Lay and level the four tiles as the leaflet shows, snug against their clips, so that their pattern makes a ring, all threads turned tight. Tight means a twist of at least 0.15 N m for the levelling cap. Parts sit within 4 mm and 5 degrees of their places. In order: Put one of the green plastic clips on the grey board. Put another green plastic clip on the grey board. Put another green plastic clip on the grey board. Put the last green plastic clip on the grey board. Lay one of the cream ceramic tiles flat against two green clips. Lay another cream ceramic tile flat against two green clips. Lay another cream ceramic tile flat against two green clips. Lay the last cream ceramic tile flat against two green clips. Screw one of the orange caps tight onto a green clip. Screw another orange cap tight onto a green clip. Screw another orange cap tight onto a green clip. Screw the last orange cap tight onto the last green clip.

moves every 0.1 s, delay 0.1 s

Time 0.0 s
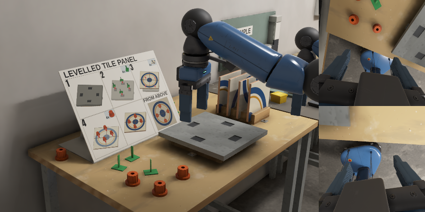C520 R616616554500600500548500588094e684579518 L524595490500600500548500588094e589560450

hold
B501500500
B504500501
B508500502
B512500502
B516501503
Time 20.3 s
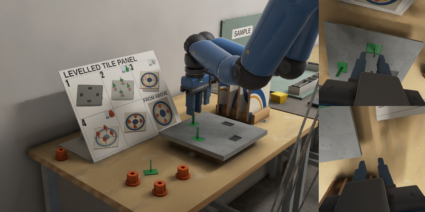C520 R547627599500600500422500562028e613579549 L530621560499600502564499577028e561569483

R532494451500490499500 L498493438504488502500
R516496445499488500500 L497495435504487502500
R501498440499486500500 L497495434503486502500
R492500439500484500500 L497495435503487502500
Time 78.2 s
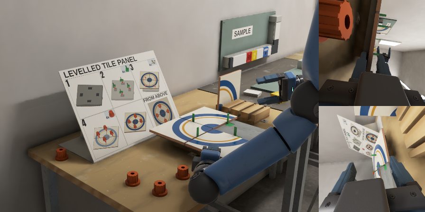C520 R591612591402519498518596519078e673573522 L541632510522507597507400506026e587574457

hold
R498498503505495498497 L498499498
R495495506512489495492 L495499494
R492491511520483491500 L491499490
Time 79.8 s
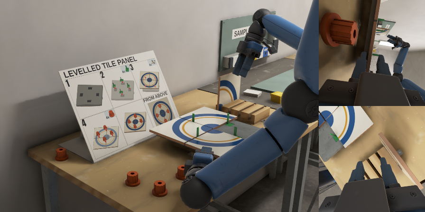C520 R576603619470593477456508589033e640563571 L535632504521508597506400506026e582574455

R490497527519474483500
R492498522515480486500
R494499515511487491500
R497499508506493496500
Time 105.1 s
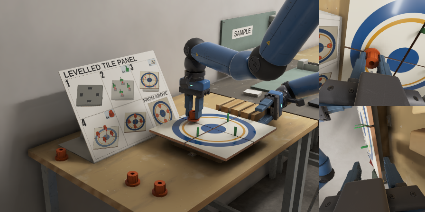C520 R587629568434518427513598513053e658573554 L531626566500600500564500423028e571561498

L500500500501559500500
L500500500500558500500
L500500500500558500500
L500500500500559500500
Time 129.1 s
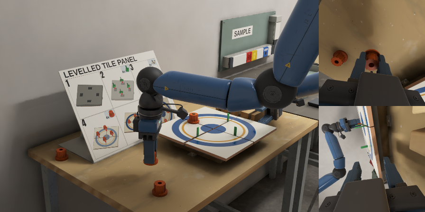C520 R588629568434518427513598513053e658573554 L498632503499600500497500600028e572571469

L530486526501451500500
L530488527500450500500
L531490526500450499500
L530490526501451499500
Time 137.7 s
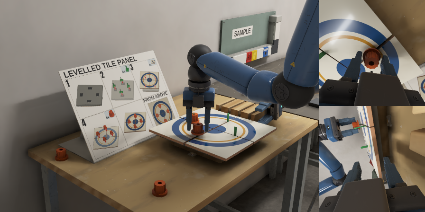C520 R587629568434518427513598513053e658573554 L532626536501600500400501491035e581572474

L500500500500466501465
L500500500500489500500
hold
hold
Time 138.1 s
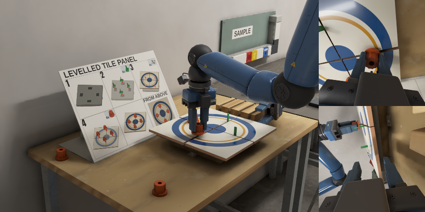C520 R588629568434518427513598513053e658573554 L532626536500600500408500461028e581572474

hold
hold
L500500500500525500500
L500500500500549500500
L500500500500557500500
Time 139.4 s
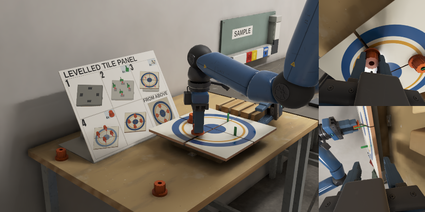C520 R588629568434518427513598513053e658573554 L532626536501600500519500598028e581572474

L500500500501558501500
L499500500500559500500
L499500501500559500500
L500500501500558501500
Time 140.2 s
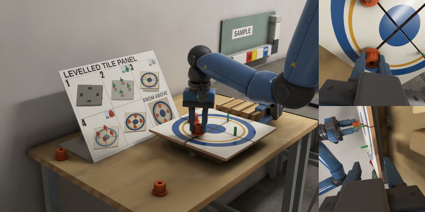C520 R587629568434518427513598513053e658573554 L532626536500600500592500461028e581572474

L500501501500559500500
L500500501501559500500
L500500500501558500500
L500500500501558500500
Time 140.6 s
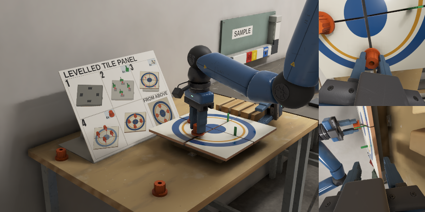C520 R587629568434518427513598513053e658573554 L532627536500600500526500404028e581572474

L500500500500558500500
L500500500500558500500
L500500500500555500516
L500500500500535500500
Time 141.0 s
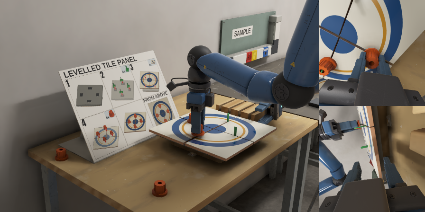C520 R587629568434518427513598513053e658573554 L532627536500600500443500418028e581572474

L500500500500509500500
L500500500501478500500
L500500499500453500500
L500500499500443500500
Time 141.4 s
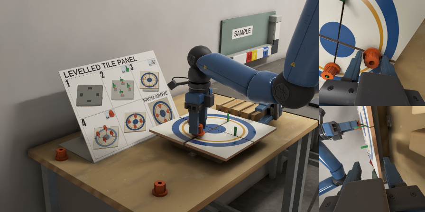C520 R587629568434518427513598513053e658573554 L532627536500600500466500406044e581572474

L500500500500442500500
L501500500500442500500
L500500500500441500500
L500500500500442500500
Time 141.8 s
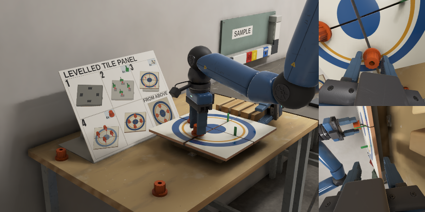C520 R587629568434518427513598513053e658573554 L532627536500600500552500415044e582572474

L500499500500442500500
L500499500499441500500
L500500500499441500500
L500500500500442500500
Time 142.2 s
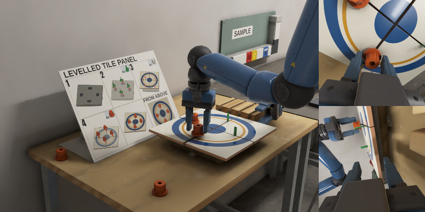C520 R587629568434518427513598513053e658573554 L531627536500600500599500488044e581572474

L500500500500442500500
L500500499500441500500
L501499499500442500500
L501499500500442500500
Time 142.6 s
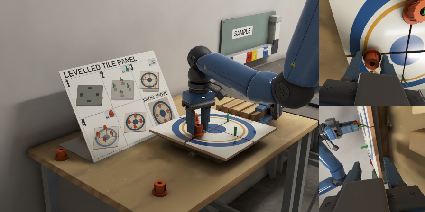C520 R587629568434518427513598513053e658573554 L532627536500600500572500570044e582572474

L500500500500441500500
L500500500500442500500
L500500500500442500500
L500500500500442500500
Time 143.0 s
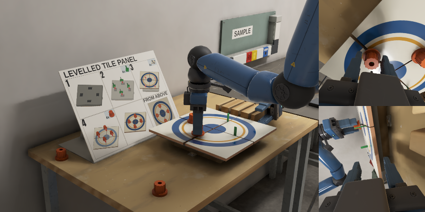C520 R587629568434518427513598513053e658573554 L532627536500600500491500600044e581572474

L500500500500441500500
L500499500500441500500
L500499500500442500500
L500500500500442500500
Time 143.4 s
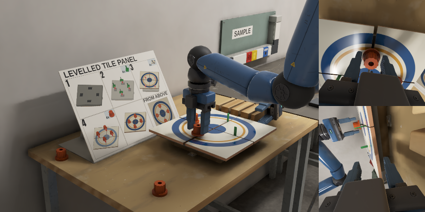C520 R587629568434518427513598513053e658573554 L532627536500600500416500555044e581572474

L500500500500441500460
L500500500500441500460
L500500500500446500460
L501500500500467500462
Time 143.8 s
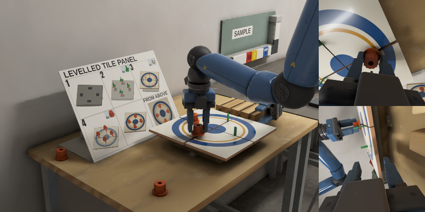C520 R587629568434518427513598513053e658573554 L531627536500600500404501471029e581572474

L500499499500489500500
hold
L500500500
hold
hold
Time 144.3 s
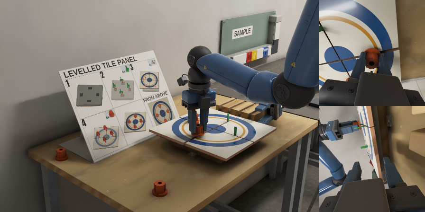C520 R588629568434518427513598513053e658573554 L532627536500600500408501462028e581572474

hold
L500500500500524500500
L500500500500549500500
L500500500500558501500
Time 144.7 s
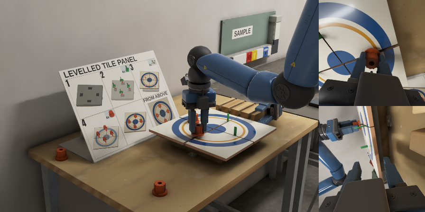C520 R587629568434518427513598513053e658573554 L532627536501600500400501497028e581572474

L500500499500558500500
L500500499500558500500
L499500499500558500500
L499500500500558500500
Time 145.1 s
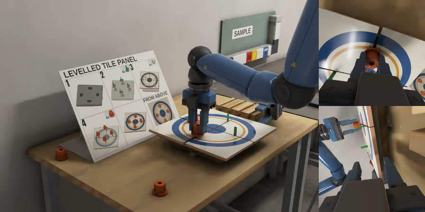C520 R588629568434518427513598513053e658573554 L532627536500600500435500576028e582572474

L500500500500558500500
L500500500500559501500
L500500500500559501500
L499500500500558500500
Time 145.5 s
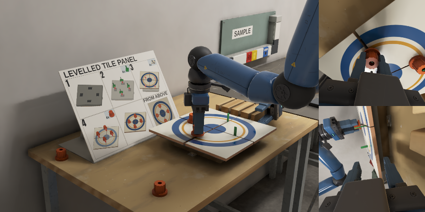C520 R588629568434518427513598513053e658573554 L532627536500600500519500598028e582572474

L499500500500558500500
L499500500500558500500
L500500500500558500500
L500500500500559500500
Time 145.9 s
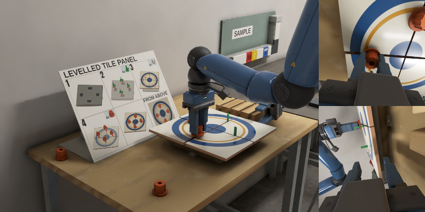C520 R588629568434518427513598513053e658573554 L532627536501600500588500547028e581572474

L500500500501559501500
L500500501501558500500
L500500501500558500500
L500500500500558500500
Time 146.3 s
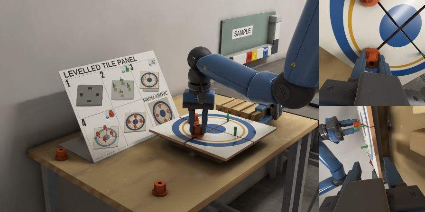C520 R587629568434518427513598513053e658573554 L532628536501600500592499461028e581572474

L500500500501559500500
L500500500501558500500
L500500500500558500500
L500500500500558500500
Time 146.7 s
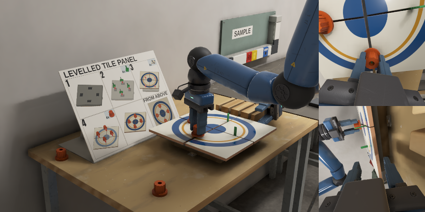C520 R587629568434518427513598513053e658573554 L532628536501600500527500404028e581572474

L500500500501558500500
L500500500501559500500
L500500500500555500516
L500500500500534500500
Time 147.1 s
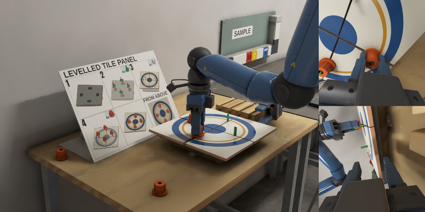C520 R588629568434518427513598513053e658573554 L532628536500600500444500417028e581572474

L500500500500509500500
L500500500500478500500
L500500500500453500500
L500499500500443501500
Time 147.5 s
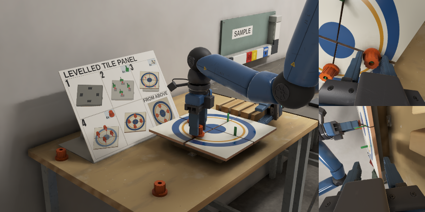C520 R587629568434518427513598513053e658573554 L532628536501600500467500406044e581572474

L500499500500442500500
L500500500500442500500
L500500499500442500500
L501500499500442500500
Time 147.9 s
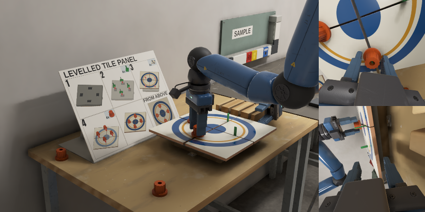C520 R587629568434518427513598513053e658573554 L531628536500600500552500415044e582572474

L500500500500441500500
L500500500500441500500
L500499500500442500500
L500499500500442500500
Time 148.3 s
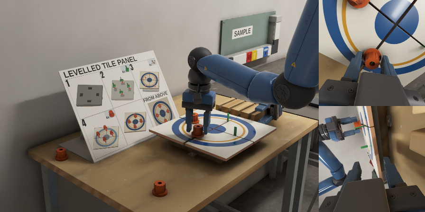C520 R587629568434518427513598513053e658573554 L531628536500600500599500488044e582572474

L500500500500441499500
L501500500500441499500
L500500500500442500500
L500500500500442500500
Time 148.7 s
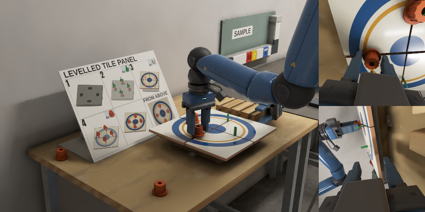C520 R587629568434518427513598513053e658573554 L532628536500600500571500570044e582572474

L500500500500442500500
L500499499500442500500
L500499500500441500500
L500500500500441500500
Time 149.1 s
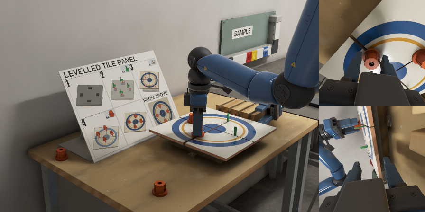C520 R587629568434518427513598513053e658573554 L531628536500600500489500599044e582572474

L500500500500442500500
L500500500500442500500
L500500500500442500500
L500499500500441500500
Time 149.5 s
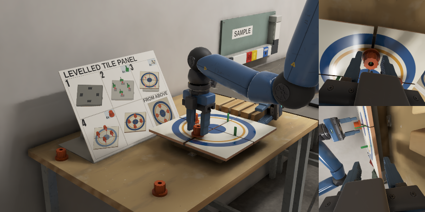C520 R587629568434518427513598513053e658573554 L531628536500600500416500554044e581572474

L501499500500441500460
L500500500500442500460
L500500500500446500460
L500499500500466500500
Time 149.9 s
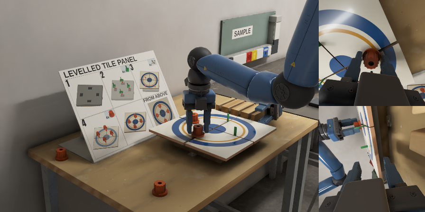C520 R587629568434518427513598513053e658573554 L532628536500600500405500470029e581572474

L500499500500489500471
hold
hold
hold
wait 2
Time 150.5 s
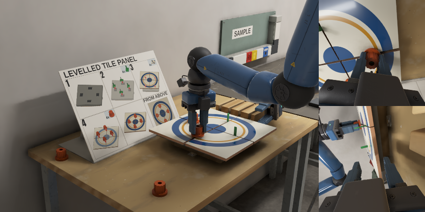C520 R587629568434518427513598513053e658573554 L532628536500600500408500461027e581572474

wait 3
L501499500500524500500
L501499500500549500500
L500499500500558500500
L500499500500558500500
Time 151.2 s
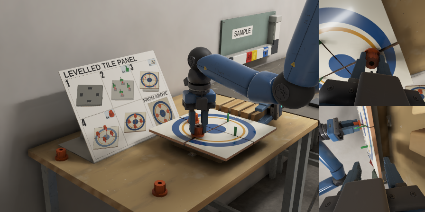C520 R587629568434518427513598513053e658573554 L532628536500600500400500508027e582572474

L500499500500558500500
L500499500500558500500
L500500500500558500500
L499500500500558500500
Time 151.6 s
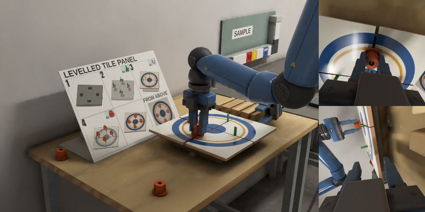C520 R587629568434518427513598513053e658573554 L532628536500600500444500583027e582572474

L499499500500559500500
L499499500500559500500
L499499500500558500500
L499499500500558500500
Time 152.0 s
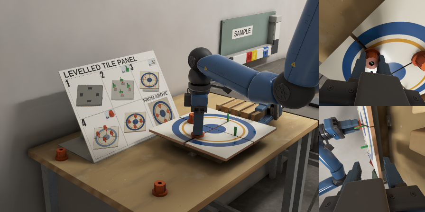C520 R588629568434518427513598513053e658573554 L532628536500600500530500596027e582572474

L499499500500558500500
L500500500500558500500
L500500500501559500500
L500499500501559500500
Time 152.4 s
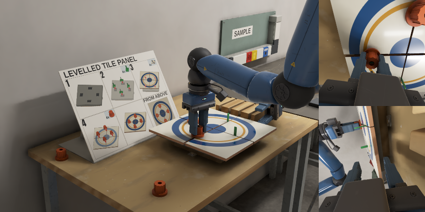C520 R587629568434518427513598513053e658573554 L532628536500600500593500537027e582572474

L500499500500558500500
L500500501500558501500
L500500501500559501500
L500499500500558500500
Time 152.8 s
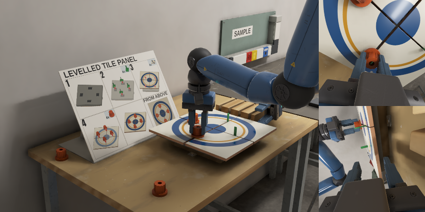C520 R587629568434518427513598513053e658573554 L532628536500600500587500451027e582572474

L500499500500558500500
L500500500501558500500
L500500500501558500500
L500499500500558500500
